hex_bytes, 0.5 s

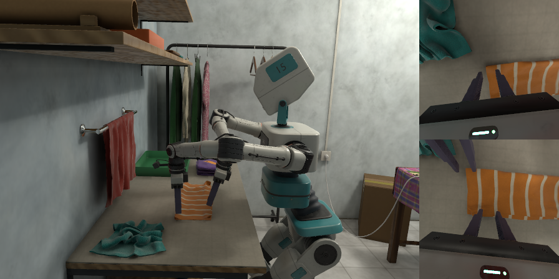R 17 570 1387, -30 95 5, 9 -2 100, 38. L -118 574 1311, 4 100 7, -8 -6 99, 38. Base. Camera 1349, 1 20 98, 100 -3 0

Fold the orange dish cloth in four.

7C25AB86C7CF7DF6C5B3D7F88058E48207B3889B32800800800
